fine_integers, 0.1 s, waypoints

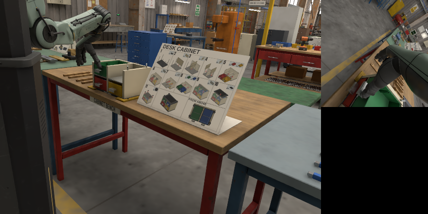R 549 -210 992, 11 -17 -98, 69 72 -5, 115, tips 19 -13 147, 27 126 149, 5 126 150, -16 126 146. Base. Camera -728 -277 1233, 91 -23 -34, -22 -97 6
54907,-20967,99167,10982,27544,-1746,11520,1940,-1318,14739,2735,12576,14885,484,12581,14988,-1631,12588,14550,0,0,0

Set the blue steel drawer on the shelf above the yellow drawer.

54227,-20290,100254,11122,27462,-1757,11490,1924,-1432,14690,2736,12571,14887,488,12508,14984,-1628,12559,14543,1,0,1
